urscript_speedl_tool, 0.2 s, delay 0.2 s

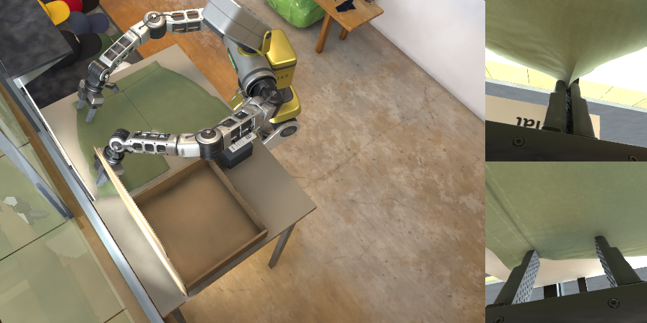R -552 1383 949, -43 85 -31, 58 -1 -81, 65. L -432 1344 630, -46 82 -33, 58 0 -81, 3. Base. Camera 1403, 5 88 47, 100 -5 0

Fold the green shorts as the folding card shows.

speedl(in_tool([0.005, 0.000, 0.008, 0.00, 0.00, 0.00]), a=5) # right
rq_move(104) # right
speedl(in_tool([0.000, 0.000, 0.000, 0.00, 0.00, 0.00]), a=5) # left
rq_move(252) # left
set_base([0.000, 0.000, 0.00])
